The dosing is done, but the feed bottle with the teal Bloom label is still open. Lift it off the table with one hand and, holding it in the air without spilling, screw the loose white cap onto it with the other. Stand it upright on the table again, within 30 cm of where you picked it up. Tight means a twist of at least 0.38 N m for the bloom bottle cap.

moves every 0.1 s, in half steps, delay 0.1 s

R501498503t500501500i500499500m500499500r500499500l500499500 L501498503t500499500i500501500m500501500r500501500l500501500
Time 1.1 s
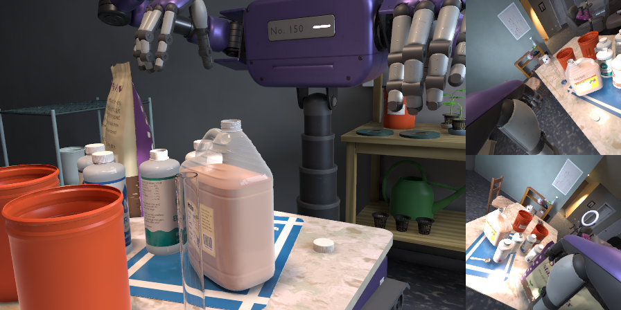C512 R464499549500600500438500421168t526482716i537682718m507683719r478684713l451681680e397444659 L579517439501600500562500579168t526519716i537317718m507317719r478316713l451319680e697511498

R508498497498502499500t500509501i500491501m500491500r500491500l500494504 L498502504t500491501i500509501m500509500r500509500l500506504
R520498492496506500500t500512501i500486501m500488500r500488500l500492504 L495508504500502500500t500488501i500514501m500512500r500512500l500508504
R537502481492512498500t500515501i500487500m500488500r500488500 L489520508500506500500t500484501i500514500m500512500r500512500
R556504466488518498500t500513500i500489500m500488500r500488500 L484530510500508500500t500487500i500512500m500512500r500512500
R562506458486522497500t500513500i500488500m500488500r500488500l500499501e546502429 L477538513499508502500t500487500i500512500m500512500r500512500l500501501
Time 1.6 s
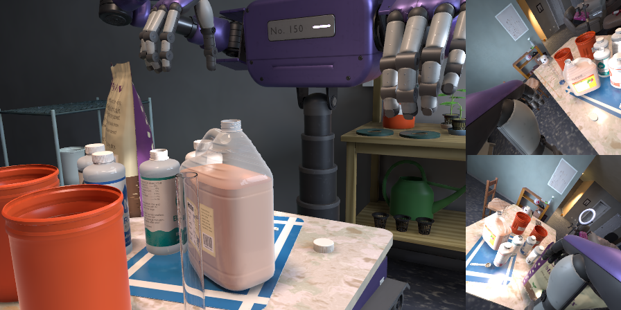C512 R469500546501600495433497426145t526497718i537666719m507670719r478670713l451673684e399444656 L577520440501600500564499577144t527503718i537334719m507330719r478330713l451327684e696512498

R560508454483524498500t500512500i500488500m500488500r500488500l500498501e548474442 L473538513499508502500t500487500i500513500m500512500r500512500l500502501
R548510455481524497500t500513500i500488500m500488500r500488500l500496502e546476450 L471538517499508502500t500487500i500512500m500512500r500512500l500504502
R538512457481524497500t500512500i500488500m500488500r500488500l501494503e539498451 L470534518499508502500t500488500i500512500m500512500r500512500l500506503
R529516457482524495500t500509500i500495500m500488500r500488500e535506455 L468538517499508502500t500490500i500512500m500512500r500512500
R520518456482524495500t500503500i500495500m500495500r500495500l501492503e535496462 L469536516501508503500t500490500i500512500m500512500r500512500l501507503
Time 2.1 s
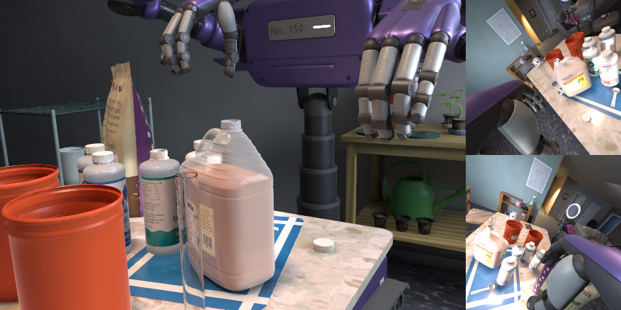C512 R482503532501598479417489445106t526517718i537647719m507650719r478650713l452668687e413438640 L569531444501600499570500572105t527483718i537354719m507350719r478350713l451332687e694518499

R515518458481524497500t500502500m500496500r500496500l500489504e534496466 L468536517501508503500t500491500i500512500m500512500r500512500l501508503
R510518460481524497500t500502500i500497500m500499500l499485502e531514462 L467532519499508502500t500491500i500512500m500512500r500512500l501510503
R504520457479526496500t500511500i500493500m500497500e525532461 L467534521499508502500t500492500i500512500m500512500r500512500l500510502
R498524456482526495500t500503500i500498500m500499500l499497499e522540462 L467534519499508502500t500492500i500511500m500512500r500512500l500513501
R493526458482524495500t500498500i500501500l500500499e521544464 L467534519501506503500t500492500i500505500m500510500r500510500l500512500
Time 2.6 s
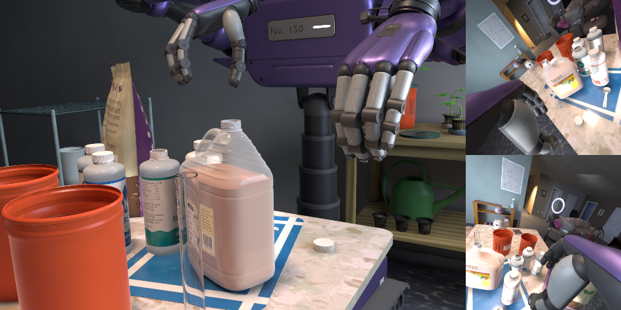C512 R484508518497593463406485470091t527525718i537641719m507644719r478644713l452647691e423437629 L560541448501600500575499566071t527469718i536374719m507370719r478369713l452347691e690524499

R490524459481524497500e520544465 L467534519501506503500t500491500i500503500m500505500r500505500l500511500
R485526460481526497500l500499500e522544466 L469536520499506502500t500502500m499500500r500502500l500512500
R482528457481526497500e521546468 L470536518499506502500t500494499i500506499m500503499r500501500l500516500
R480530456481524497500e520548470 L473538517499506502500t500498500i500501500m500502500l500502500
R477528458481524497500e522546471 L474538516499506502500i500499500l500504500
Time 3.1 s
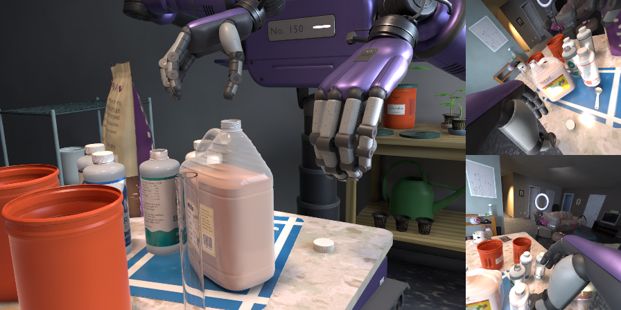C512 R479515505490586450401486496097t526521718i537643719m507644719r478644713l452648691e430446619 L551552453501600500579499562056t527461717i536381719m507378719r478377713l452370691e685530500

R477528458481524497500e525550470 L477542515501504503500t500499500i500499500l500504500
R477530458479526496500e527552469 L479544514501504503500t500488498i500506499m500503499
R477534457481526497500e530558468 L483546511499504502500t499500500i500499500m500499500l500502500
R477532454480526499500e530582468 L486544509t500495500i500501500m500501500l500501500e482516504
R477534454480524499500e530606468 L488548510501502503500t500505501i500496501m500498501e484530510
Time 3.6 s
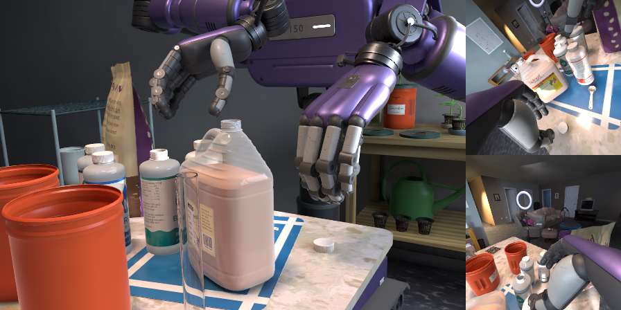C512 R471523492479578441403491523097t526521718i537643719m507644719r478644713l452648691e438457611 L545564456501600500581499558048t526455717i536381719m507379719r478378713l452373691e682535502

R475540453479524498500e535596471 L492550507
R475544453479522498500e538586475 L495548504m500499500
R479542458480520499500e541574478 L500540504
R483536471487514500500e532560485 L501530503
R490524484e517546493 L502518501
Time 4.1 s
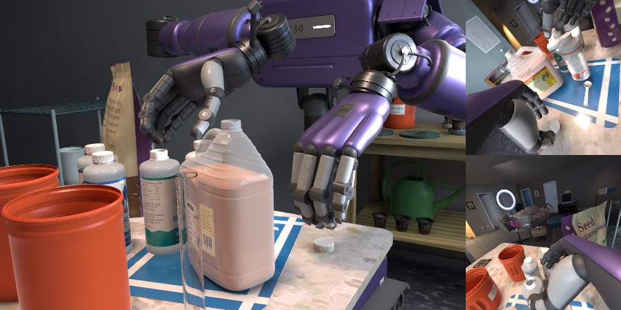C512 R463534478467569436411499545097t526521718i537643719m507644719r478644713l452648691e448478603 L542577458500600501582499558053t527458717i536379720m507378719r478378713l452374691e683541506

R498512495496500500500e504536502 L501506503
Re502520501 L501500503
R501498503 L502498501
R501500503
L501498503500502500500
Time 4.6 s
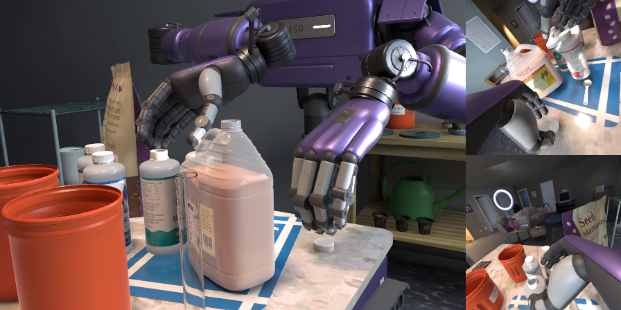C512 R462537477466568435411500546097t526521718i537643719m507644719r478644713l452648691e450483603 L542579457500600500582500558053t527458717i536379720m507378719r478378713l452374691e684541507

hold
hold
R504494505
hold
hold
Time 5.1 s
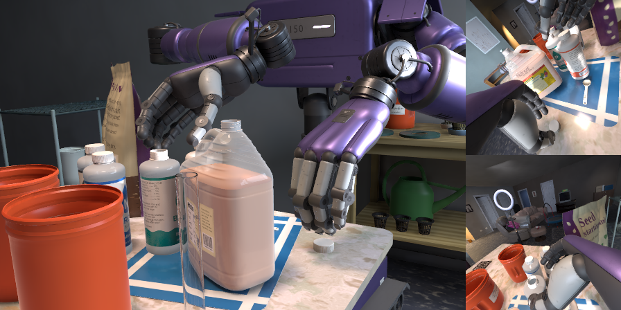C512 R462537477466568434411500546097t526521718i537643719m507644719r478644713l452648691e449483603 L542579457500600500582500557053t527458717i536379720m507378719r478378713l452374691e684541506

hold
R504498502
R504500502 L502500501
R501506498 L501504503
R498516495 L500510504
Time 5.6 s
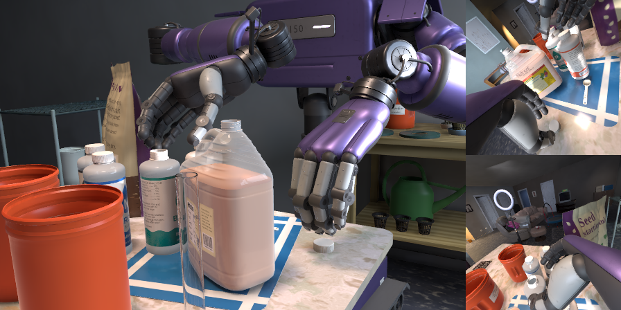C512 R463537477466568434411500546097t526521718i537643719m507644719r478644713l452648691e450483603 L542579457500600500582500557053t527458717i536379720m507378719r478378713l452374691e684541507

R496530487500502500500e521540495 L498520508
R493542483e525560495 L496526512
R492548480 L495532509
R490548481 L497532505
R492540485 L500528504
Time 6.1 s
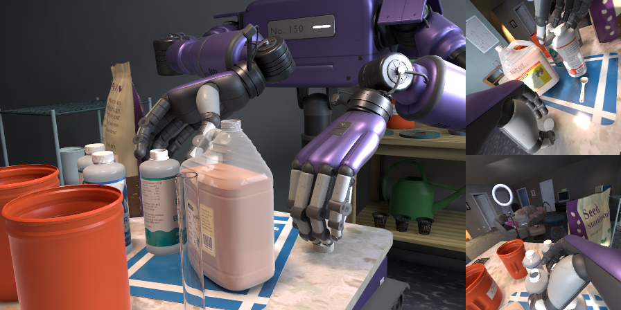C512 R460547472466569436412500547097t526521718i537643719m507644719r478644713l452648691e454491602 L541586459500600500582500557053t527458717i536379720m507378719r478378713l452374691e684544508

R494532490497500501500e522542498 L501522503
R497520494e518540500 L501512503
R496512498e512532502 L501506503
R499504502e512522499
hold
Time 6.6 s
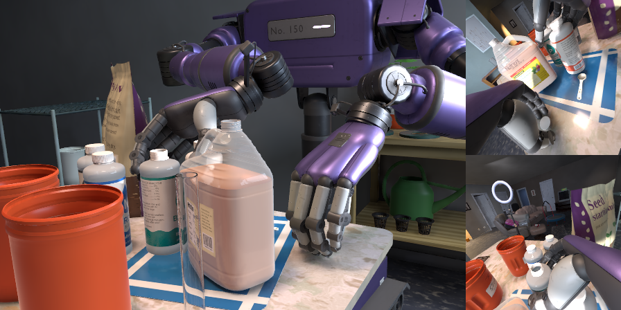C512 R459554469466568435412500547097t526521718i537643719m507644719r478644713l452648691e457499602 L541591459500600500582500557053t527458717i536379720m507378719r478378713l452374691e685546510

hold
hold
hold
hold
L504496502
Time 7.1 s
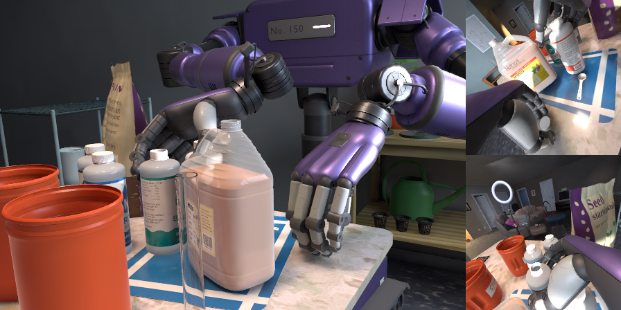C512 R459555469465568435412500547097t526521718i537643719m507644719r478644713l452648691e457500602 L541591459500600500582500557053t527458717i536379720m507378719r478378713l452374691e685546510

hold
hold
hold
Rt500504500i500496500m500496500r500496500l500495500 L501500503t500496500i500505500m500504500r500504500l500504500
Rt500505500i500495500m500495500r500495500l500494500 L501502503i500506500m500505500r500505500
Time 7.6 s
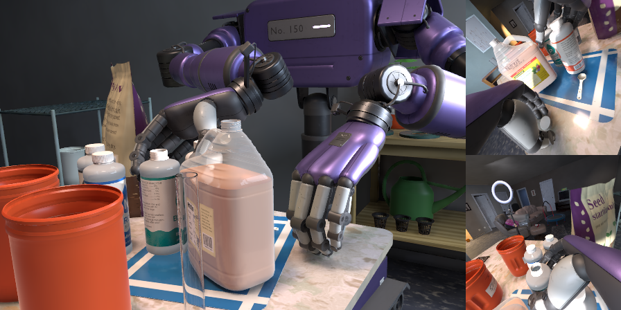C512 R459555469466568435412500547097t526521718i537643719m507644719r478644713l452648691e457500602 L541591459500600500582500557053t527458717i536379720m507378719r478378713l452374691e685546510

Rt500505500i500495500m500495500r500495500l500495500 Lt500496500i500506500m500505500r500505500l500505500
Rt500504500i500495500m500495500r500495500l500494500 L502498501t500497500i500506500m500505500r500505500l500505500
Rt500504500i500495500m500495500r500495500l500494500 Lt500497500i500506500m500505500r500505500l500505500
Rt500504500i500495500m500495500r500495500l500494500 Lt499497500i500506500m500505500r500505500l500505500
Rt500504500i500495500m500495500r500495500l500494500 Lt499496500i500506500m500505500r500505500l500505500
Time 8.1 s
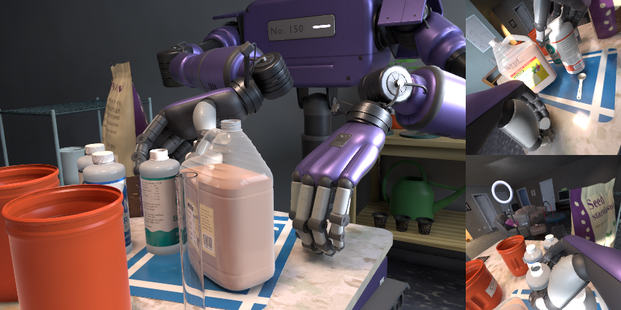C512 R459555469466568435412500547081t527528718i537635719m507635719r478636713l452637691e457500602 L541591460500600500582500557037t527452717i536389720m507387719r478386713l452382691e685546510

Rt500504500i501500500m500495500r500495500l500494500 Lt500501500i500506500m500505500r500505500l500505500
Rt499500500i500499500m500499500r500495500l500497500 Lt501495499i500504499m500501500r500507500l500508500
Rt500512498i500493499m500497499 Lt502481495i500509497m500503498
Rt501526496i499485498m500494498r500498500 Lt503467491i499514495m500506497
Rt503536493i499480497m500490498 Lt503465489i499517494m500509496
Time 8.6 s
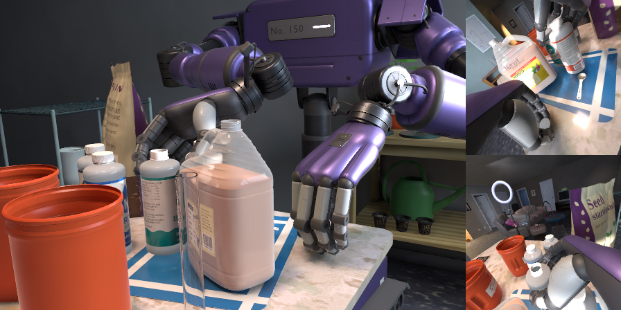C512 R459555469466568435412500547076t526531717i537633719m507632719r478629713l452631691e456500602 L541591460500600500582500557031t527449717i537393720m507389719r478395713l452392691e685546510

R501496503m500490497 L502496501t503467490i499519493m501512496r500501500
R501492503t503535493i499478496m500487497r500497500l500498500 L502484501i499520493r500502500l500502500
R501488503 L500464500t502468490
R501478503l500498500 L496434495498498499500
R501466503500496500500i500478496 L491412491498496499500
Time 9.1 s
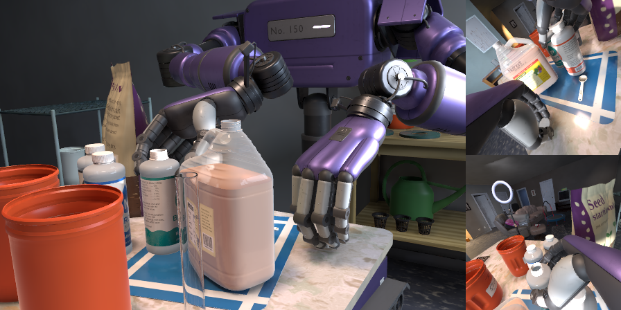C512 R459554469466568435412500547073t525534717i536633719m507632719r478626713l452630691e457500602 L541586459500600500582500557030t527447717i537394719m507389720r478397713l452394691e685545509

R500456504500492500500 L485400485500494500500
R499450506498488499500 L479396480500494500500
R497454505498482499500e459482515 L475396474501494498500
R497462505499480502500e457482518 L475398471501492498500
R497474505500484500500e467492516 L471400469500490500500
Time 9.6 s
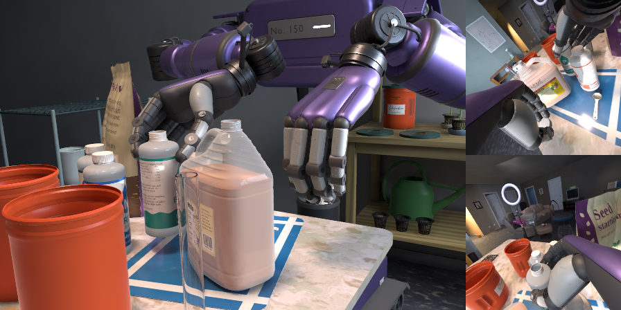C512 R459544469473568431407500537073t525534717i536632719m507632719r478625713l452629691e449495605 L536560453500600500578500562030t527447717i537394719m507389720r478397713l452394691e673538501

R498480504500488500500e478500511 L470402466497490501500
R499484502500492500500e487500507 L470404466497490501500
R501488503500494500500e494500503 L468404466497490501500
L466404466497490501500
Rt506534493 L465404468497488501500
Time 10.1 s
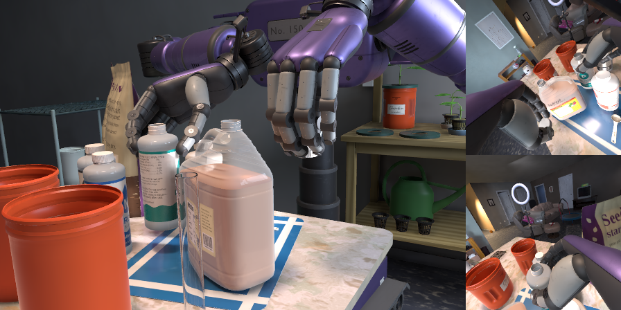C512 R458541469480568429404500527073t525534717i536632719m507632719r478625713l452629691e441492609 L527534443501600501572499569030t527447717i537394719m507389720r478397713l452394691e654526491

L457408473496484503500
L448412479495480502500
L434420493495474502500
R502494505 L423430505495470502500
L417448520495468502500m501513495
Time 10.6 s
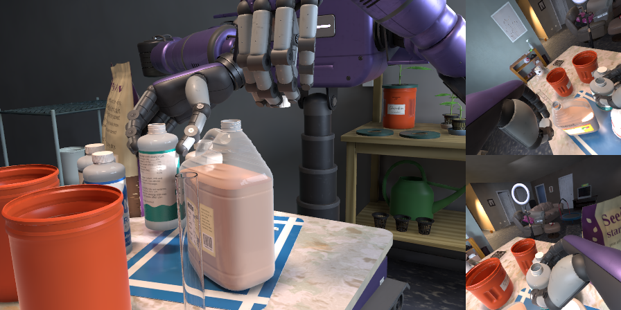C512 R458541469480568429404500527073t526533717i536632719m507631719r478625713l452629691e441492609 L513511438500600503557498582030t527447717i537394719m507389720r478397713l452394691e631510486

L415464528493466501500
L415482537494464499500
L416494544496464500500e390474529
L415504551496466500500e397480534
L419508552496466500500e398480540
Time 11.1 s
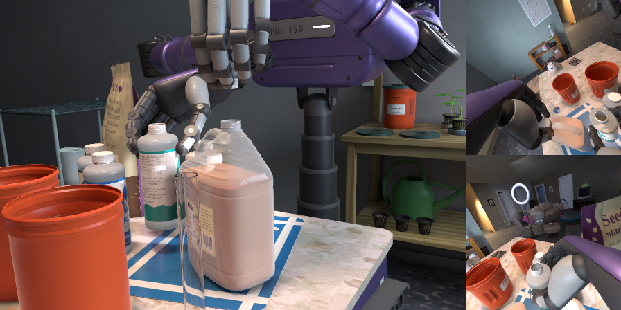C512 R458541469480568429404500527073t526533717i536632719m507631719r478625713l452629691e441492609 L490505446500600502526498597030t527447717i537394719m507389720r478397713l452394691e602500491

L418514554496466500500e405466539
L417514556496468500500e419442535
L420516555497468501500e423424535
L423516552499468502500e422422543
L435520547499470502500e422442550
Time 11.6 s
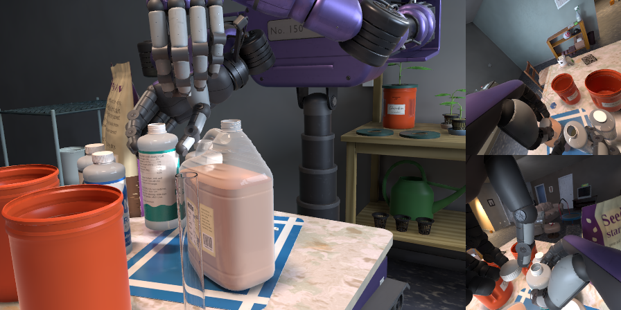C512 R458541469480568429404500527073t526533717i536632719m507631719r478625713l452629691e441492609 L467509460501600500493500600030t527447717i537394719m507389720r478397713l452394691e579486500

L446524539498474504500e429464551
L468524526498484504500e452484536
L490520515500494504500e476500517
L501512507e490506506
hold
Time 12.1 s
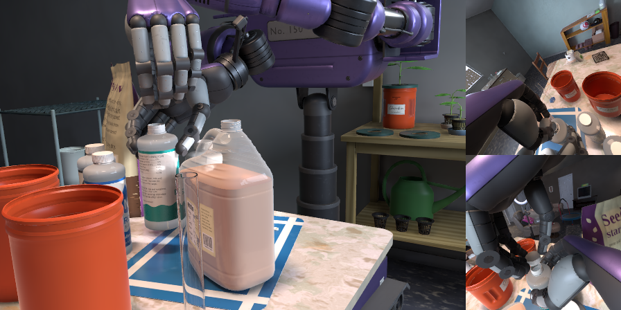C512 R458541469480568429404500527073t526533717i536632719m507631719r478625713l452629691e440492609 L457516467501600499475501597030t527447717i537394719m507389720r478397713l452394691e565475509

hold
hold
hold
hold
hold
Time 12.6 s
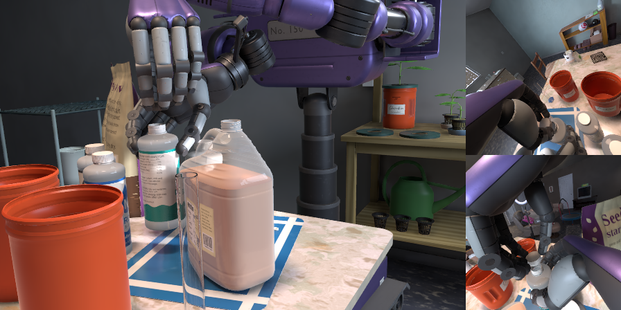C512 R458541469480568429404500527073t526533717i536632719m507631719r478625713l452629691e440492609 L456516467500600500476500597030t527447717i537394719m507389720r478397713l452394691e566476508

hold
hold
L500504500
L496512498e482494513
L498520499m500514495e488492510
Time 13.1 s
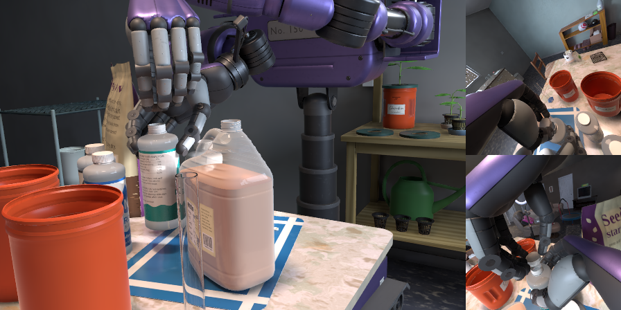C512 R458541469480568429404500527073t526533717i536632719m507631719r478625713l452629691e441492609 L456517466500600500476500597030t527447717i537394719m507389720r478397713l452394691e566476508

L502522501500500500500e492492507
L503518504e492494507
L503514504e489494508
L503508504e489492508
L504504505e491492509
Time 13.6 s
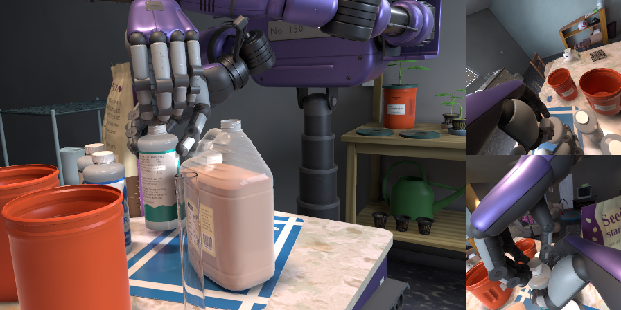C512 R458541469480568429404500527073t526533717i536632719m507631719r478625713l452629691e441492609 L456523466500600500476500597029t527447717i537394719m506389720r478397713l452394691e568473507

L505498503e483492511
L502496501e479492514
L499498502e478498516
L498500504e476502517
L501498507e481500515
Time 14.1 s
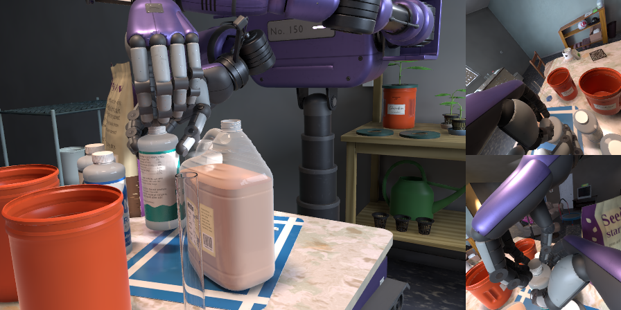C512 R458541469480568429404500527073t526533717i536632719m507631719r478625713l452629691e441492609 L455524466500600500476500597029t527447717i537394719m506389720r478397713l452394691e569470507

Le482496513
L506496505e488492510
L507498504e491494509
L504498500e487498511
L502500501
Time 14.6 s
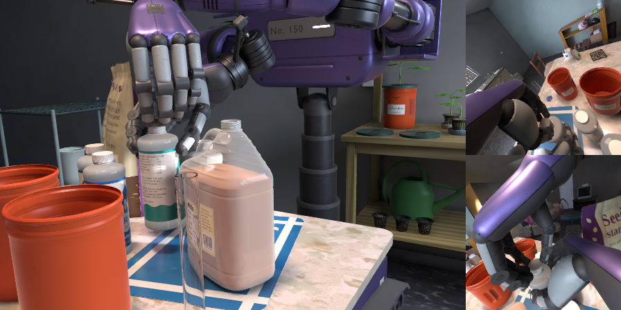C512 R458541469480568429404500527073t526533717i536632719m507631719r478625713l452629691e440492609 L456524466500600500476500597029t527447717i537394719m506389720r478397713l452394691e570467506

L499502502m501514494
L500504504
L502504505
L502502505
L503502504
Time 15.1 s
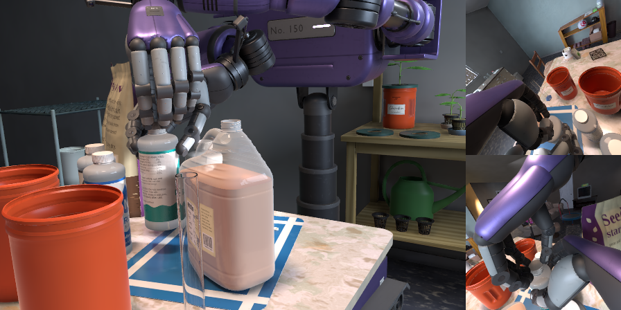C512 R458541469480568429404500527073t526533717i536632719m507631719r478625713l452629691e441492609 L456525466500600500476500597029t527447717i537394719m506389719r478397713l452394691e570467506

L503504504
hold
hold
hold
L502498505500520500500
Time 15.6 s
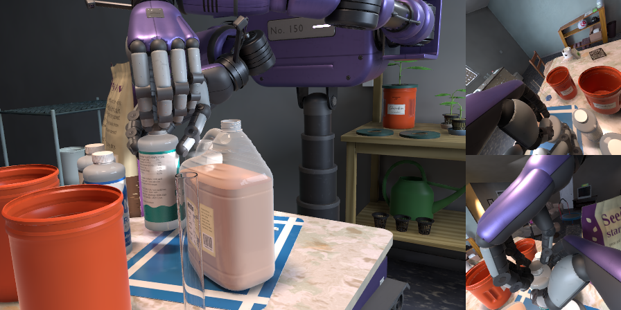C512 R458541469480568429404500527073t526533717i536632719m507631719r478625713l452629691e441492609 L456526466500600500476500597029t527447717i537394719m506389719r478397713l452394691e570468506

L503500506500542500500
L505500507500564500500
L505500507502582501500e589520447
L504500509503590504500e600524446
L507498508504588505500e598524454
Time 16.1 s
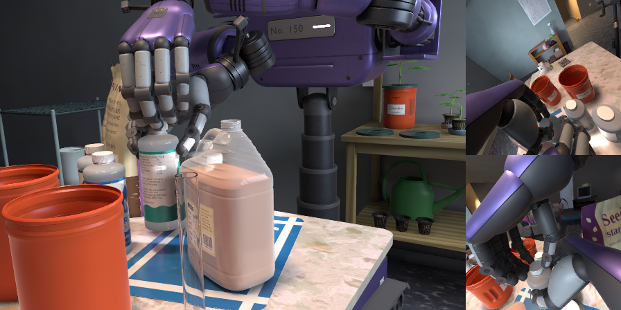C512 R458541469480568429404500527073t526533717i536632719m507631719r478625713l452629691e441492609 L456526467502600498530501595029t527447717i537394719m506389719r478397713l452394691e585469496

L508498506504582505500e578522466
L508496506504574505500e559528477
L508498506503568506500e542540484
L509502505503564506500e531542489
L508500502504560505500
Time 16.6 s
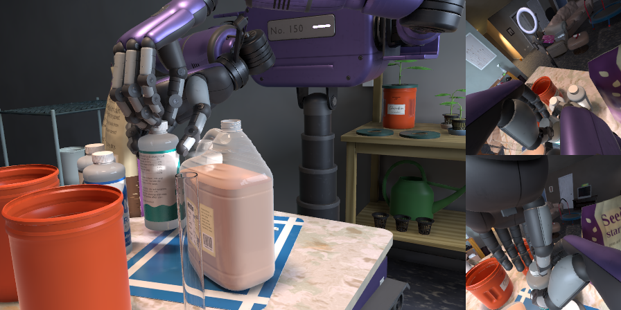C512 R459541469480568429404500527073t525533717i536632719m507631719r478625713l452629691e440492609 L457526468502600499587499549029t527447717i537394719m506389719r478397713l452394691e606472487

L507500504504558505500
Rt507535493i499478496 L507498504503556504500
L507500504501556503500
L507500504501556503500
L505502503502556501500
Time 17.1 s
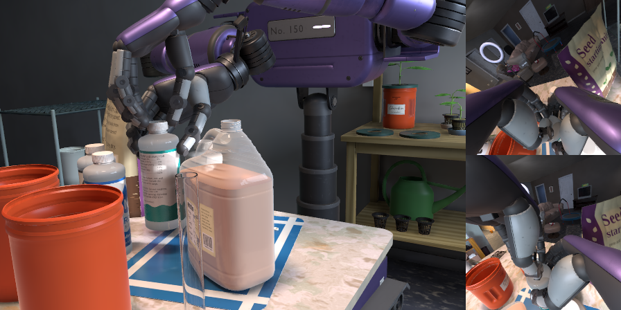C512 R459541469480568429404500527073t526533718i536632719m506631719r478625713l452629691e440492609 L458526468500600499600499494029t527447717i537394719m506389719r478397713l452394691e608478487

L506502501503550499500
L505500503503542499500e421496531
L504500505500526500500
hold
hold
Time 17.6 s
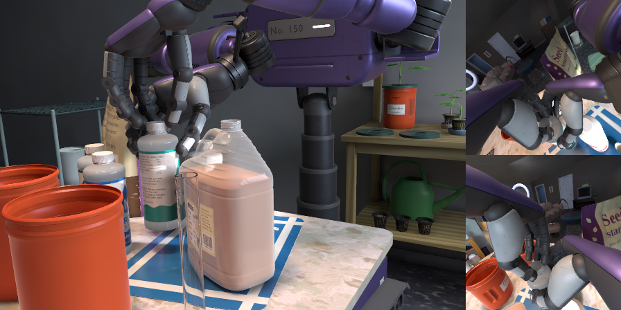C512 R458541469480568429404500527072t526533718i536632719m506631719r478625713l452629691e441492609 L458526468499600500590501456029t527447717i537394719m506389719r478397713l452394691e597479490

hold
Lt501473492i499516495m501513495
Lt500489497i499507498m501505498
Lt500501500i500499500m500499500
Lt500502500i500498500m500498500r500498500l500498500
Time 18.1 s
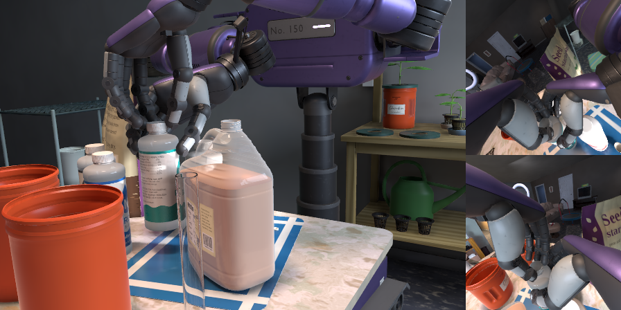C512 R458541469480568429404500527072t526533718i536632719m506631719r478625713l452629691e441492609 L459526468500600500590500457031t526448717i537394719m507389719r478397713l452394691e597479490

Lt501502500i500497500m500497500r500496500l500496500
Lt501503500i500497500m500497500r500495500l500495500
Lt500509500i500487500m500491500r500486500l500487500
Lt500506500i500489500m500491500r500485500l500486500
Rt504535492 Lm500496500l500488500
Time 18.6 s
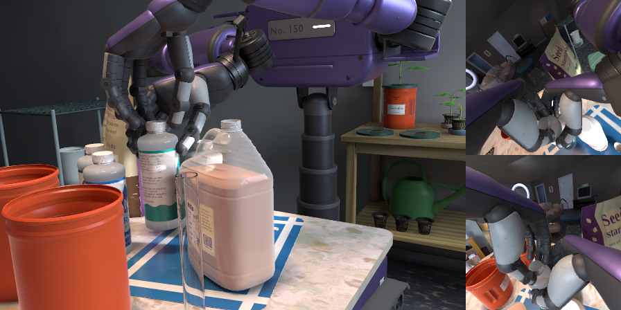C512 R458541469480568429404500527072t527533718i536632719m506631719r478625713l452629691e441492609 L459527468500600500590500457047t526455717i537384720m506381719r478387713l452384691e597479490

hold
hold
L501496503500484500500
L499498502500466500500m501501500
L500498500500452500500
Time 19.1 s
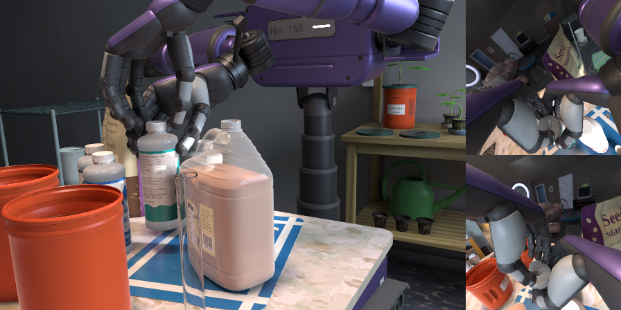C512 R458541469480568429404500527072t527533718i536632719m506631719r478625713l452629691e441492609 L458527468501600500594500465051t527457717i537379720m506379719r478379713l452375691e598480490

L500498500499444502500
L500496500499442502500e526496493
L502496501499442502500e511498497
Rt503535492m501488497 L502494501499442502500
L500498504499442502500
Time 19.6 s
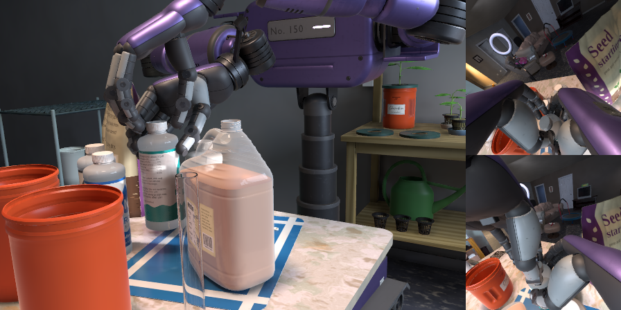C512 R458541469480568429404500527072t527533718i536632719m506631719r478625713l452629691e441492609 L458527467501600500598499520051t527456717i537379720m507380719r478379713l452375691e609478486

L499498502497442501500
L499496502498440499500
L498496504499438497500
L498496504499436497500
L497498505499428497500e411482533
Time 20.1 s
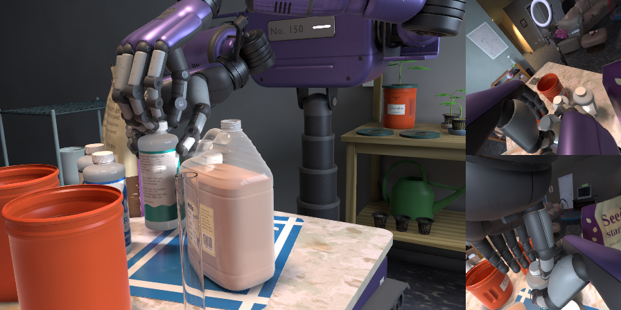C512 R458541469480568429404500527072t526533718i536632719m507631719r478625713l452629691e441492609 L457527467498600501569500572051t527456717i537379720m507380719r478379713l452375691e607474487

L498496504498420495500
L498496504498416495500
L498498504499412493500e358490573
L501498503499422493500
L500496504497444494500
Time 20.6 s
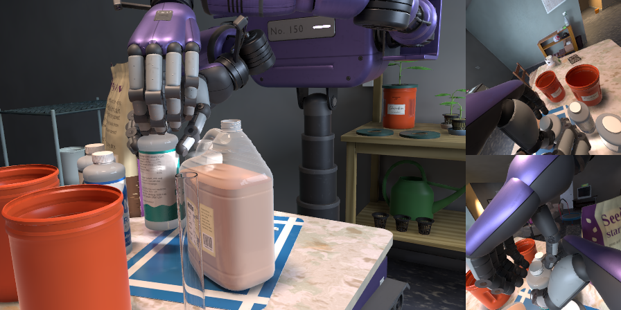C512 R458541469480568429404500527072t526533718i536632719m507631719r478625713l452629691e440492609 L457527466498600502496498600051t527456717i537379720m507380719r478379713l452375691e584469497

L502496505497470494500
L503498504496490495500
hold
hold
L503496504
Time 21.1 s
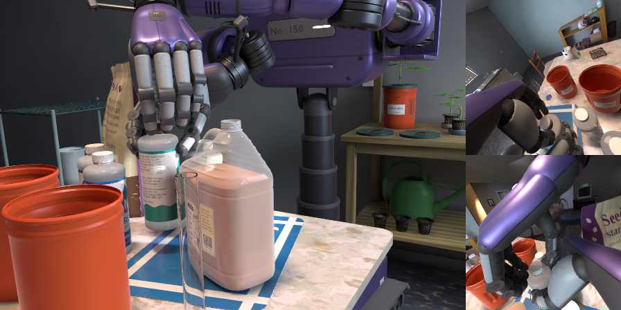C512 R458541469480568429404500527072t526533718i536632719m507631719r478625713l452629691e440492609 L457527466500600500476500597051t527456717i537379720m507380719r478379713l452375691e571468505

L503496504500500500500
Lt500497501i500505500m500504500r500504500l500504500
Lm500505500r500505500l500505500
Lt500496500i500506500m500505500
Lt499495500i500506500m500505500r500505500l500505500
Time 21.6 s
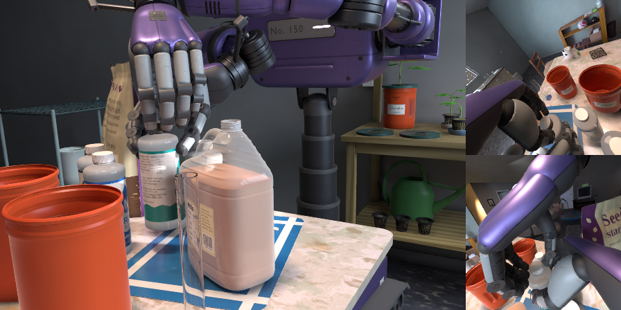C512 R458541469480568429404500527072t526533718i536632719m507631719r478625713l452629691e440492609 L457527466500600500476500597044t527454718i537384720m507384719r478383713l452379691e571468505

Lt499495500i500506500m500505500r500505500l500505500
Lt500496500i500506500m500505500r500505500l500505500
Lt500500499i500501500m500505500r500505500l500506500
Lt500498499i499502499m500500499r500507500l500507500
Lt501485496i499508497m500502498
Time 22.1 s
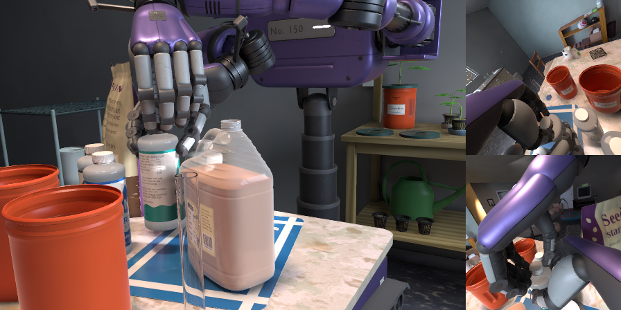C512 R458541469480568429404500527072t526533717i536632719m507631719r478625713l452629691e440492609 L457527466500600500476500597036t526451718i537389720m507390720r478390713l452387691e571468505

Lt502474494i499514496m500505498
L502496505500504500500t502474493i499514496m500506498
L503496504500520500500t502475493i499515496m500507498
L503496504500538500500t502475493i499517495m500508497e532506478
L505498503502562501500t502473492i499518495m500509497
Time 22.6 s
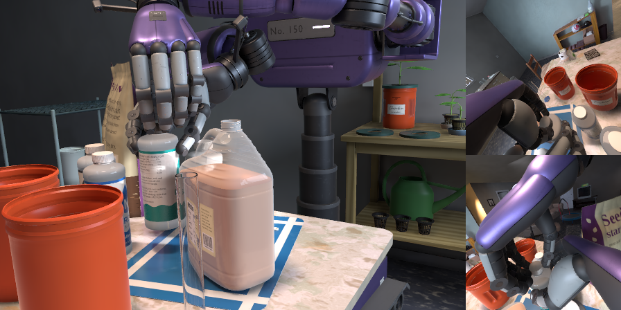C512 R458541469480568429404500527072t526533718i536632719m507631719r478625713l452629691e441492609 L457527467501600499486501599032t526447717i537389720m507389719r479395713l452391691e573468504

L504496505504582502500t503470491i499520494
L507496504504590502500t503466489i499521493m501510496e601524449
L507496504503590504500t503467489e595518457
L504496505503582506500e583518466
L505496503503570506500
